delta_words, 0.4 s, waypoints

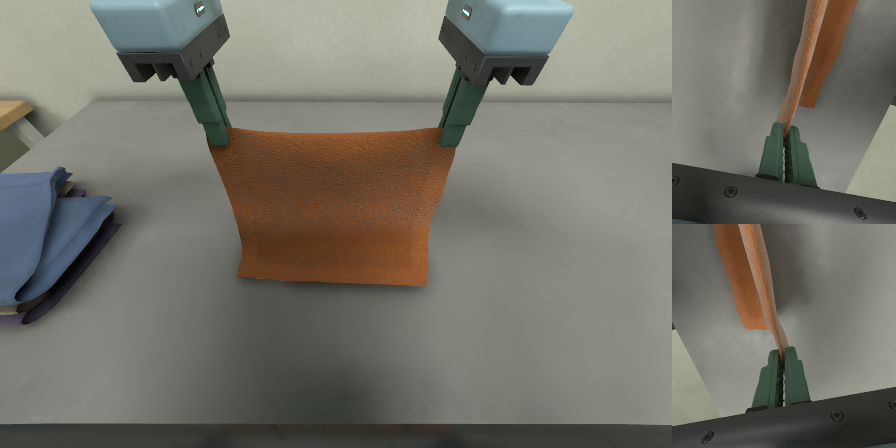R 130 160 260, 0 100 0, 0 0 100, 4. L -133 158 261, 1 100 -1, -1 -1 -100, 4. Base. Head 0 52. Camera 372, 0 78 62, 100 0 0

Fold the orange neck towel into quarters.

R right 1 down 51 away 55 tipaway 1 close 4 L down 51 away 55 tipaway 2 close 4 E500500
